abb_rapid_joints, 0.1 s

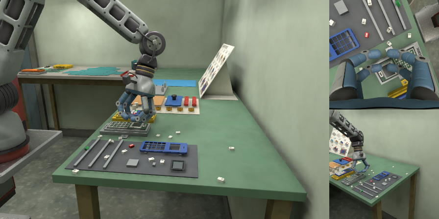R joints -11 24 105 -16 68 -137, 780 22 874, -22 -30 -93, -90 42 8, 11, tips 18 -13 130, 18 13 131, -18 13 131, -18 -13 131. Torso joints 263. Base. Camera 964 -662 1141, -11 95 -31, 99 12 0
MoveAbsJ [-10.7,24.0,105.1,-16.0,67.8,-136.9], vmax, fine, tool0;
g_MoveTo 10.5;
Set_thumb [18.4,-13.4,130.3];
Set_index [18.4,13.2,130.8];
Set_middle [-18.4,13.2,130.6];
Set_ring [-18.4,-13.1,130.6];
Set_torso [262.5];
Set_base [0.0,0.0,0.0];

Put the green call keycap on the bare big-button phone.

MoveAbsJ [-1.6,22.2,108.0,-5.5,70.0,-129.6], vmax, fine, tool0;
Set_thumb [18.4,-12.6,131.1];
Set_index [18.4,12.7,130.7];
Set_middle [-18.4,12.8,130.3];
Set_ring [-18.4,-12.8,131.1];
